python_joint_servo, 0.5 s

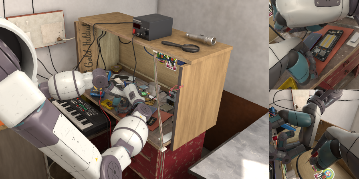R joints 42 14 -40 75 -36 26 21, 799 123 887, 83 48 -29, -18 71 68, 0, tips 21 43 153, 24 70 155, 9 56 79. L joints 35 25 -29 95 28 -62 17, 711 132 765, -3 -12 -99, -97 25 0, 0, tips 24 -50 133, 28 -66 135, 9 -55 80. Torso joints 528. Base. Camera -74 -853 1592, 58 66 -47, 76 -65 3
right.servo_j([0.730, 0.237, -0.692, 1.314, -0.628, 0.449, 0.370])
right.gripper.move(0.000)
right.move_thumb(0.021, 0.043, 0.153)
right.move_index(0.024, 0.070, 0.155)
right.move_middle(0.009, 0.056, 0.079)
left.servo_j([0.618, 0.442, -0.501, 1.654, 0.494, -1.089, 0.288])
left.gripper.move(0.000)
left.move_thumb(0.024, -0.050, 0.133)
left.move_index(0.028, -0.066, 0.135)
left.move_middle(0.009, -0.055, 0.080)
torso.move(0.528)
base.move(0.000, 0.000, 0.000)

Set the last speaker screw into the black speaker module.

right.move_thumb(0.023, 0.052, 0.151)
right.move_index(0.025, 0.061, 0.152)
left.servo_j([0.617, 0.442, -0.500, 1.659, 0.493, -1.091, 0.290])
left.move_thumb(0.025, -0.054, 0.131)
left.move_index(0.029, -0.062, 0.133)
left.move_middle(0.009, -0.055, 0.079)
